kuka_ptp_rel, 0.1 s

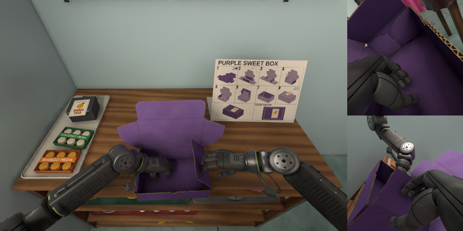R joints -1 51 -17 123 96 -54 -56, 366 -129 961, 10 43 -90, 19 88 44, 44, tips 13 11 105, 18 66 105, 3 70 105, -10 69 102, -23 71 92. L joints 21 34 -47 107 62 -57 -34, 398 38 857, 1 -12 -99, -22 97 -12, 19, tips 13 -24 104, 18 -55 106, 4 -56 105, -11 -56 102, -24 -58 91. Torso joints 799. Base. Camera 130 -2 1471, 69 -1 -72, -1 -100 0

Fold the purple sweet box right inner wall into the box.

R: PTP_REL {A1 1.20, A2 -1.97, A3 -0.97, A4 -3.41, A5 2.00, A6 -1.97, A7 -4.03}
R: GRIP(47.6)
R: SET_index({index_x -0.3, index_y 1.0, index_z -0.3})
R: SET_middle({middle_x 0.5, middle_y -1.8, middle_z -0.1})
L: GRIP(26.8)
